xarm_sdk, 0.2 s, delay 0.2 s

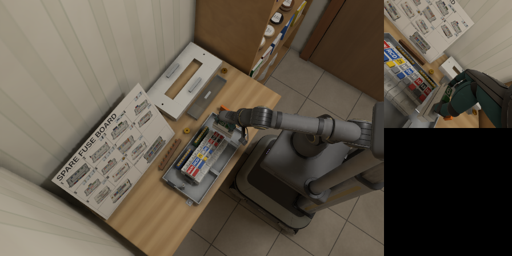R 370 238 131, 0 0 -100, 100 3 0, 26, tips 13 13 105, 13 65 105, 6 38 53. Base. Camera 218 705 1290, 19 -31 -93, -81 -58 3
arm.set_servo_cartesian([370.0, 237.9, 130.5, 180.0, -0.1, 91.6])
arm.set_gripper_position(274)
arm.move_thumb(12.6, 12.6, 104.6)
arm.move_index(12.6, 64.6, 105.3)
arm.move_middle(5.5, 37.7, 53.0)
base.move(0.0, 0.0, 0.0)

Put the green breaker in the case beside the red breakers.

arm.set_servo_cartesian([370.4, 239.7, 106.4, 179.7, -0.3, 90.5])
arm.set_gripper_position(113)
arm.move_thumb(13.6, 29.9, 101.7)
arm.move_index(14.4, 47.6, 102.1)
arm.move_middle(5.5, 37.3, 53.3)
